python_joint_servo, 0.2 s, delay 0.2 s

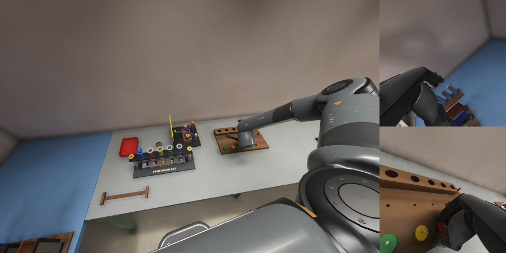R joints 74 75 -122 92 -141 46 -54, 469 -467 33, 0 -3 -100, 59 -80 2, 26, tips 16 24 124, 25 66 125, 6 68 125, -13 40 66. L joints 35 142 -62 111 -91 52 -101, 345 603 356, 0 1 -100, -23 -97 -1, 96, tips 17 13 122, 29 -106 123, 6 -107 125, -18 -107 121. Torso joints 727. Base. Head -17 48. Camera 124 -22 720, 64 -20 -74, -30 -95 0
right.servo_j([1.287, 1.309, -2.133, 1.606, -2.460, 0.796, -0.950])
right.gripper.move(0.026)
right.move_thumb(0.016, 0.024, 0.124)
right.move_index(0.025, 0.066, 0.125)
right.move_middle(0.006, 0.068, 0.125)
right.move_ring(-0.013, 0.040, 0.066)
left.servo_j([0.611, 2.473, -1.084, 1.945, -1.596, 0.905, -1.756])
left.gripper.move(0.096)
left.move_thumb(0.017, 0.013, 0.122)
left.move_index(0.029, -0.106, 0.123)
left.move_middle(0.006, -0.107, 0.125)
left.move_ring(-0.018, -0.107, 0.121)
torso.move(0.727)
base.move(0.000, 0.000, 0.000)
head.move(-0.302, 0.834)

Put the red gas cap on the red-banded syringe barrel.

right.servo_j([1.279, 1.299, -2.133, 1.596, -2.468, 0.798, -0.940])
right.gripper.move(0.007)
right.move_thumb(0.017, 0.033, 0.123)
right.move_index(0.025, 0.067, 0.125)
right.move_middle(0.006, 0.068, 0.124)
left.servo_j([0.611, 2.472, -1.078, 1.946, -1.597, 0.910, -1.753])
